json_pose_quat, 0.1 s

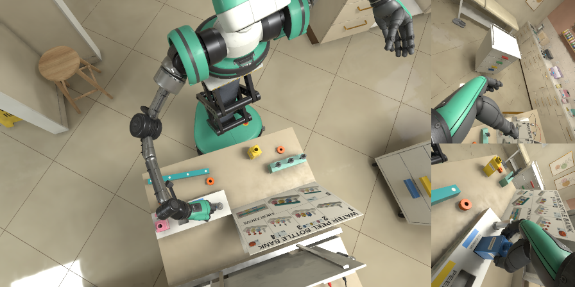R 534 -406 112, 30 -10 -95, 15 99 -6, 38, tips 15 20 124, 23 73 125, 6 73 125, -10 43 56, -22 42 51. L 385 316 544, 86 -39 -34, -22 -87 44, 96, tips 15 12 123, 21 -106 124, 4 -106 125, -13 -107 122, -28 -104 102. Base. Camera 544 -348 1110, -24 12 -96, 45 89 0
{"right": {"position": [0.534, -0.406, 0.112], "rotation": [0.157, 0.069, 0.984, -0.041], "gripper": 0.038, "thumb": [0.015, 0.020, 0.124], "index": [0.023, 0.073, 0.125], "middle": [0.006, 0.073, 0.125], "ring": [-0.010, 0.043, 0.056], "little": [-0.022, 0.042, 0.051]}, "left": {"position": [0.385, 0.316, 0.544], "rotation": [0.252, 0.818, 0.025, 0.516], "gripper": 0.096, "thumb": [0.015, 0.012, 0.123], "index": [0.021, -0.106, 0.124], "middle": [0.004, -0.106, 0.125], "ring": [-0.013, -0.107, 0.122], "little": [-0.028, -0.104, 0.102]}, "base": [0.000, 0.000, 0.000]}

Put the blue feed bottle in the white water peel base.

{"right": {"position": [0.529, -0.410, 0.103], "rotation": [0.188, 0.074, 0.979, -0.014], "gripper": 0.023, "thumb": [0.017, 0.046, 0.117], "index": [0.023, 0.061, 0.123], "middle": [0.006, 0.061, 0.121], "ring": [-0.011, 0.043, 0.056], "little": [-0.021, 0.041, 0.051]}, "left": {"position": [0.384, 0.315, 0.545]}}
